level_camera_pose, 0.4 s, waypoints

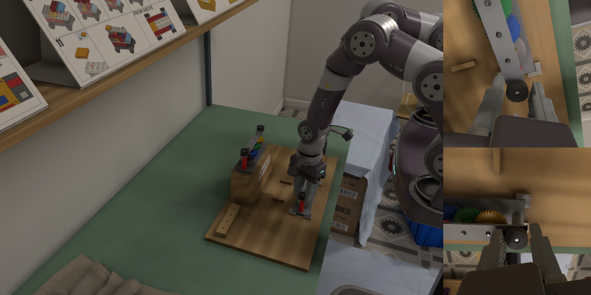R 299 695 970, 0 100 0, 18 0 98, 31. L 238 695 827, 0 100 0, 64 0 -77, 31. Base. Camera 789, 0 54 84, 100 1 0
R575674493500600500518500598031 L559674457500600500564500423031 B500500500

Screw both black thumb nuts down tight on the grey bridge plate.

R575674493500600500481500598000 L560674456500600500587500451000
